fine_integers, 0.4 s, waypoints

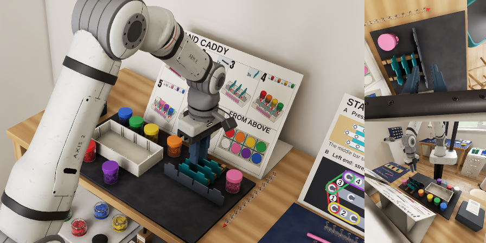R 538 -201 143, -1 0 -100, -85 52 1, 22. Camera -441 -355 954, 80 16 -58, 23 -97 5
53802,-20109,14319,15305,-27341,-93,2159

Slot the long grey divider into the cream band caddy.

56141,-19149,10839,16945,-26428,-23,2159
